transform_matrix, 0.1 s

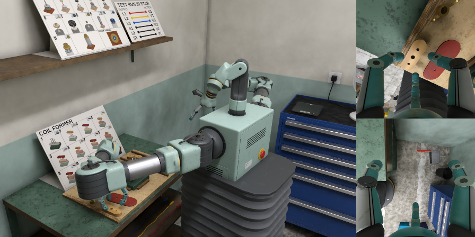R 430 -355 206, 39 -14 -91, -28 -96 2, 142, tips 0 -82 147, 71 41 147, -71 41 147. L 357 363 58, 0 0 -100, 94 -33 0, 57, tips 0 38 147, 31 -18 146, -31 -18 147. Camera -520 998 878, 59 -71 -39, -76 -65 1
right matrix: 0.877 -0.281 0.390 0.430 -0.246 -0.959 -0.138 -0.355 0.413 0.025 -0.911 0.206; gripper: 0.142; thumb: 0.000 -0.082 0.147; index: 0.071 0.041 0.147; middle: -0.071 0.041 0.147
left matrix: 0.328 0.945 -0.001 0.357 0.945 -0.328 0.000 0.363 -0.001 -0.001 -1.000 0.058; gripper: 0.057; thumb: 0.000 0.038 0.147; index: 0.031 -0.018 0.146; middle: -0.031 -0.018 0.147

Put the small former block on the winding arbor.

right matrix: 0.877 -0.281 0.390 0.430 -0.247 -0.959 -0.137 -0.355 0.412 0.024 -0.911 0.206
left matrix: 0.337 0.942 -0.002 0.357 0.942 -0.337 0.000 0.363 -0.001 -0.002 -1.000 0.053; gripper: 0.060; thumb: 0.000 0.039 0.147; index: 0.033 -0.019 0.147; middle: -0.033 -0.019 0.147
